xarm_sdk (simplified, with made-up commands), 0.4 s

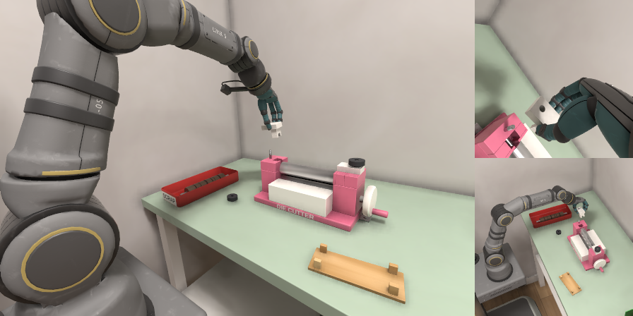R 588 19 221, 10 -11 -99, 99 5 10, 27, tips 13 17 105, 17 57 105, 3 56 106. Base. Camera 21 -308 313, 74 62 -28, 62 -78 -8
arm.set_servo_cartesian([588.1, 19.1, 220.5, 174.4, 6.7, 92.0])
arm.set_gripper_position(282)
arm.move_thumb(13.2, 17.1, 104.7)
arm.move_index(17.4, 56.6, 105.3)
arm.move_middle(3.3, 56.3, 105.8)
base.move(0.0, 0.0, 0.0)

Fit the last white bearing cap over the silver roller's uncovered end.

arm.set_servo_cartesian([578.9, 9.6, 164.1, 180.0, -0.2, 85.7])
arm.set_gripper_position(128)
arm.move_thumb(13.9, 35.6, 99.8)
arm.move_index(17.0, 46.5, 102.4)
arm.move_middle(3.6, 48.3, 102.9)
base.move(0.0, -0.1, 0.0)
